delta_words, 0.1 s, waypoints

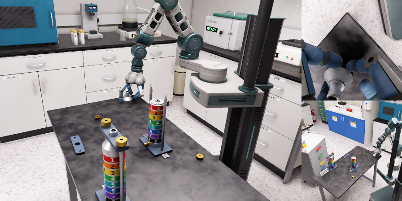R -77 563 1248, -10 99 -6, 50 0 -87, 47, tips 0 -33 128, -1 0 150, 0 33 127, -73 0 159. Base. Camera 573, 2 42 91, 100 -4 0

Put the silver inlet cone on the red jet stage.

R up 39 near 10 tipaway 0t500500500i495500497m500500500r510500501
